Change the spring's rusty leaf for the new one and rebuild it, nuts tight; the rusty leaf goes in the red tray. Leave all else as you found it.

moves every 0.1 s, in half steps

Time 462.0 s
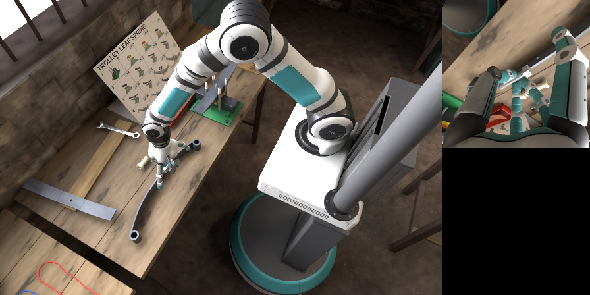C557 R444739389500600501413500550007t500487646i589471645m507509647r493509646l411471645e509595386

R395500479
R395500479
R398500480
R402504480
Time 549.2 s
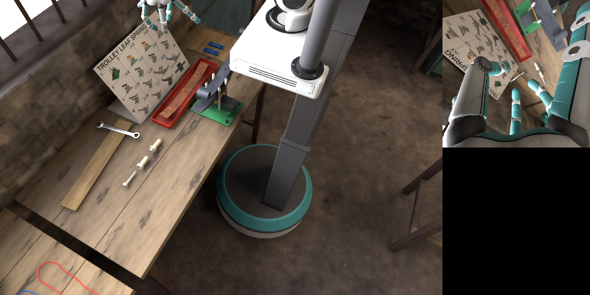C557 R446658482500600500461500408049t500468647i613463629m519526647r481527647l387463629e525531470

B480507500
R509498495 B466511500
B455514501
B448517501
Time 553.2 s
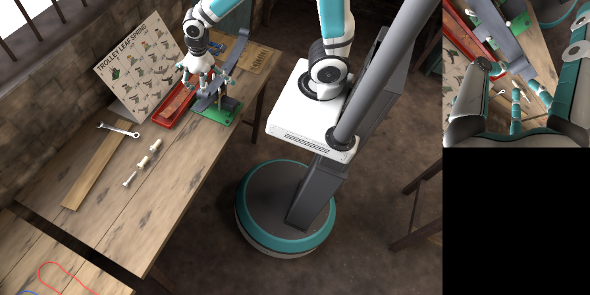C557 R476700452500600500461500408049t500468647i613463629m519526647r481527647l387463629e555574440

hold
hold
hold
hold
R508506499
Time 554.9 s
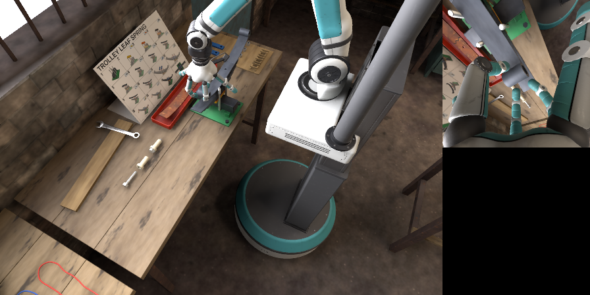C557 R478710451500600500460500408049t500468647i613463629m519526647r481527647l387463629e550575440

R503524501
R504522501
R503512501
hold
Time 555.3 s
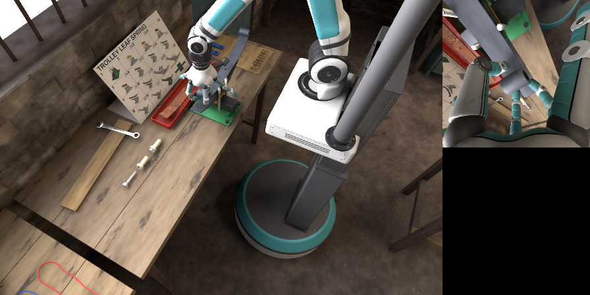C557 R478714451500600500460500408049t500468647i613463629m519526647r481527647l387463629e547576441

hold
hold
Rt500504500m498497500r502497500
Rt500506500m497496500r503496500
Rm497496500r503496500
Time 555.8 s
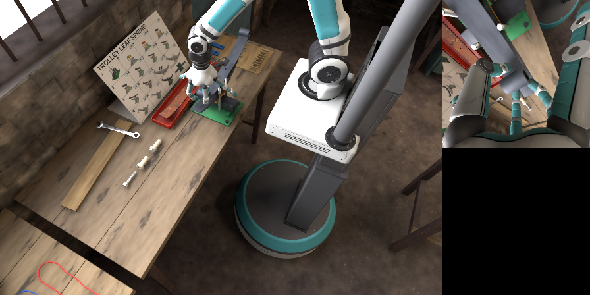C557 R478714451500600500460500408042t500472647i613463629m517524647r482524647l387463629e547576441

Rt500506500m497496500r503496500
Rt500506500m497496500r503496500
Rt500506500m497496500r503496500
Rt500506500m497495500r503495500
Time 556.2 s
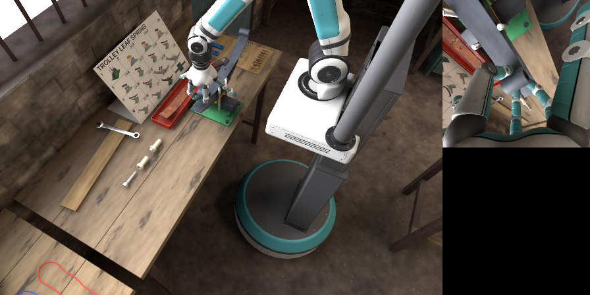C557 R478714451500600500460500408032t500478647i613463629m514520647r485520647l387463629e547576441

Rt500501500m500499500r503495500
Rt500507496i499500501m497495497r503495497
Rt500518489i497501503m490487491r509488491l503501503
Rt500528481i494502505m485479485r514481485l506502505
Rt500530479i493502506m485478484r515479484l507502506
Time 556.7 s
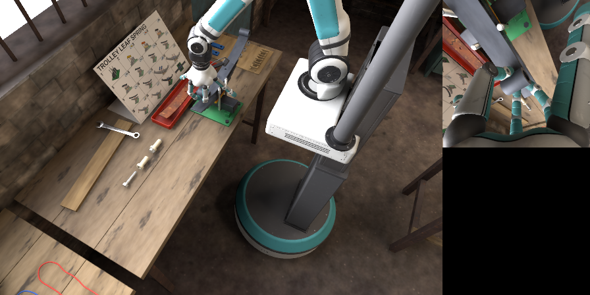C557 R478715451500600500460500408025t500480646i610464631m510518645r489518645l390464631e546576441

Ri494502505m489479486r512479486l506502505
Rt500528481i494502505r509480487l506502505
Ri494502505m492479487l506502505
Ri494502504r508479488l506502504
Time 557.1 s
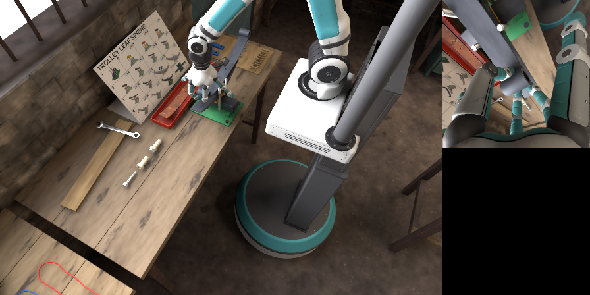C557 R479715451500600500460500408023t500481645i603467638m509517645r491517644l397466638e546576441

hold
hold
R503490501i496501502m493478487r507479487l504502502
R503484501i495502503l505502503
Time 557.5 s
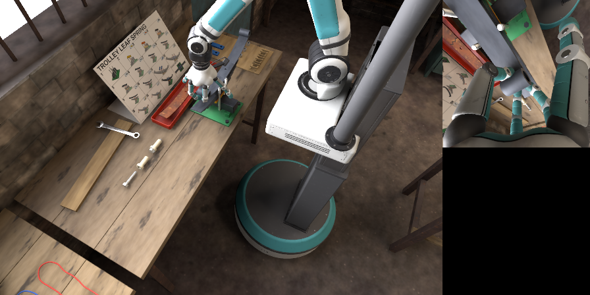C557 R478714451500600500460500408023t500481645i598468641m509517645r491517645l402468641e547576441

R502482499i494502503m494478487l506502503
R501482496500502500500i495502503r506479488l505502503
R492486488500504500500
R486490484500506500500i496501502m494478487r505479488l504501502
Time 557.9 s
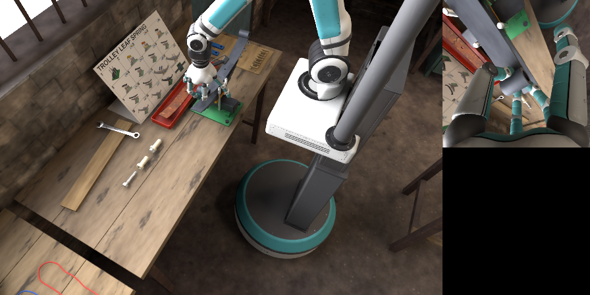C557 R478711450500600500459500409022t500480646i592470644m510516644r491516644l408470644e548576440

R483490481500508500500
R479488475501508502500t500531479i499500500m495482489r504482490l502500500
R479486469i499500500m488486488r511486488l501500500
R487488473500502500500
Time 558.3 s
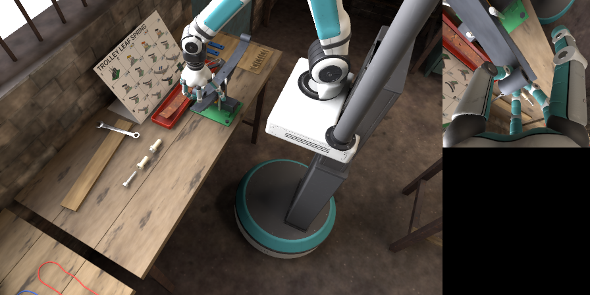C557 R473710446500600500454500411020t500478647i590471645m509513643r491513643l411471645e546576439

R491484480t500531480m489483487r511484488
R492482482t500528481m492481486r508481487
R491482480
R490484478
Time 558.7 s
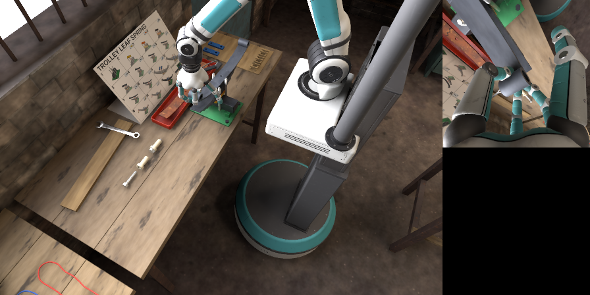C557 R471708441500600500454499411018t500480646i589471645m507514643r493514643l411471645e546576437

R490486478m493480487r507481487
R491486480
R493484479
R493484479
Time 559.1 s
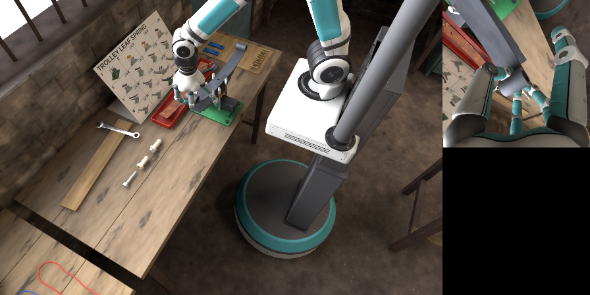C557 R468706436499600499454499411018t500480646i589471645m507514643r493514642l411471645e546576436

R493486479m494480488r506481488
R492488484504500499500
R497490491
hold
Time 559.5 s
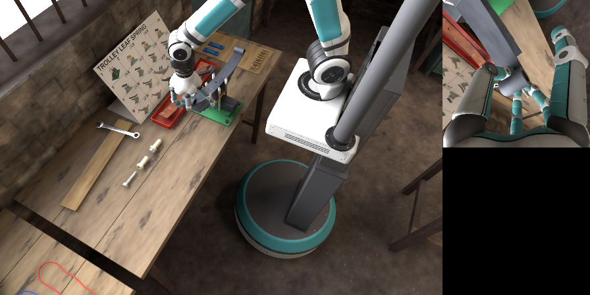C557 R466704432500600500454500411018t500479646i589471645m507514643r493514642l411471645e545577435

Rm495480488r505481489
hold
hold
R507498502
R509502501m496480488r504481489
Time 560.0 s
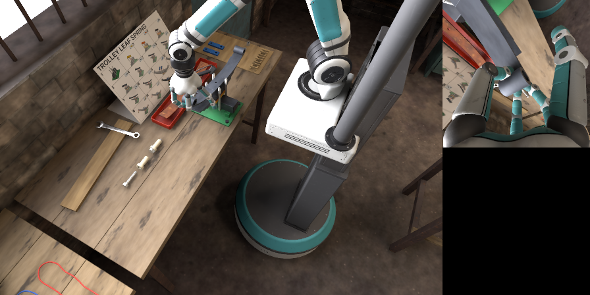C557 R466705432499600500454500411018t500479646i589471645m507514643r493514642l411471645e545577435

R509504501
R506506500
R503508501
R502510499
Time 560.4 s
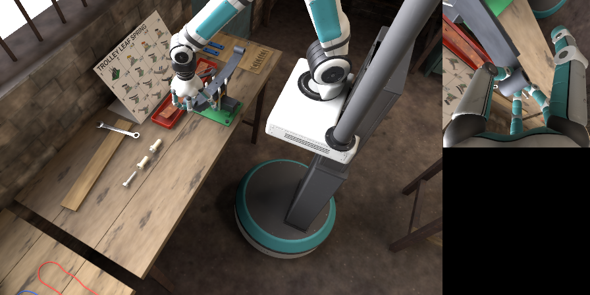C557 R467707432500600500454500411018t500480646i589471645m507514643r493514642l411471645e544577435

R502510499m497479488r503481489
R504508499
R504506501
R503508501
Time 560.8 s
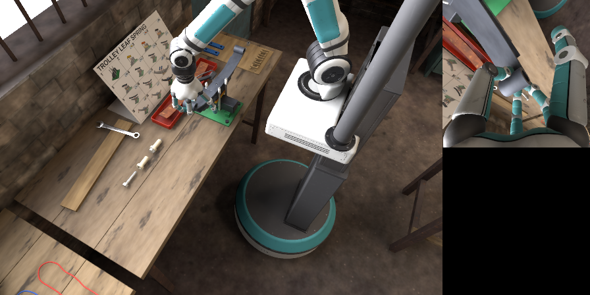C557 R467710431500600500454500411018t500480646i589471645m508514643r493514643l411471645e542578434

hold
hold
R505498502
Rm498479488r502480489
hold
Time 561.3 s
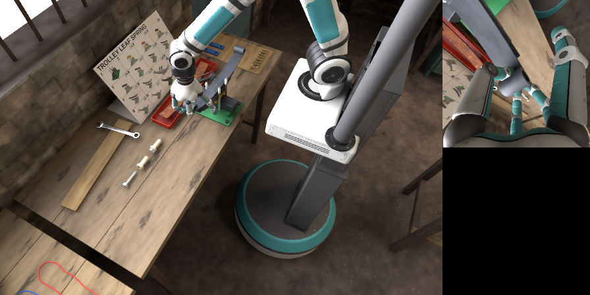C557 R466711431500600501454501411018t500480646i589471645m508514643r493514643l411471645e541578434

hold
R503504501
R500512500
R498516501t500528482m499478488
R497516499
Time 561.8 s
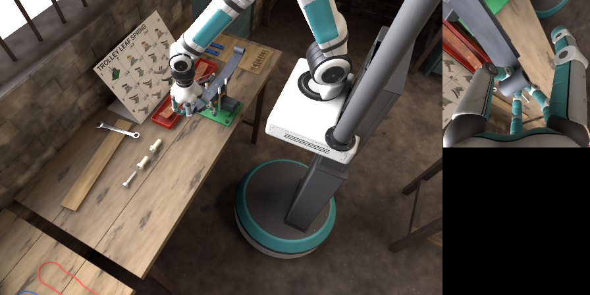C557 R466713431500600501454501411019t500480646i589471645m508514643r493514643l411471645e539580434

R499514498500500500500
R502512499
R502510499m499477487r501478488
R503510501
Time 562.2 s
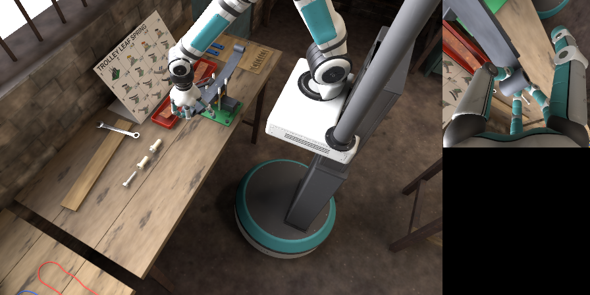C557 R465716430501600502453502412020t500480646i589471645m508515644r492515644l411471645e536581433

R503510501
R503508501
R503504501t500527483m499476486r502477487
hold
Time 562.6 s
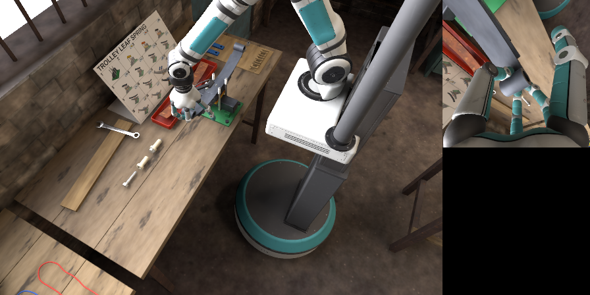C557 R465718430501600503453503412020t500480646i589471645m508515644r492515644l411471645e535582433

hold
R503494501502500499500
hold
hold
